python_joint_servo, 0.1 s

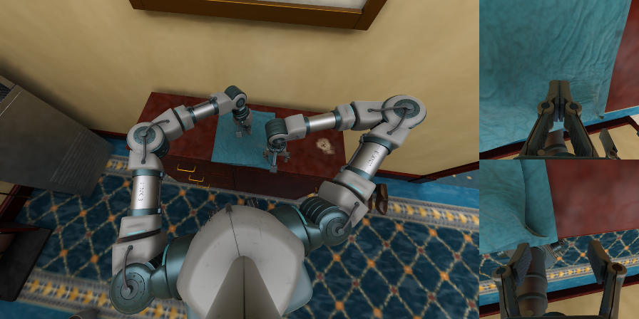R joints 122 56 -118 140 -81 87 -76, 306 -248 920, -8 -18 -98, -41 -89 20, 70. L joints 102 -5 -100 69 112 -71 45, 475 -174 915, -13 -25 -96, -41 -87 28, 0. Torso joints 299. Base. Head -16 68. Camera 93 -19 1577, 36 -10 -93, -28 -96 0
right.servo_j([2.137, 0.983, -2.064, 2.445, -1.419, 1.514, -1.334])
right.gripper.move(0.070)
left.servo_j([1.777, -0.080, -1.746, 1.210, 1.958, -1.238, 0.778])
left.gripper.move(0.000)
torso.move(0.299)
base.move(0.000, 0.000, 0.000)
head.move(-0.280, 1.185)

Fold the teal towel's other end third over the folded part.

right.servo_j([2.086, 0.945, -2.074, 2.432, -1.463, 1.479, -1.303])
left.servo_j([1.703, -0.211, -1.719, 0.994, 1.953, -1.235, 0.704])
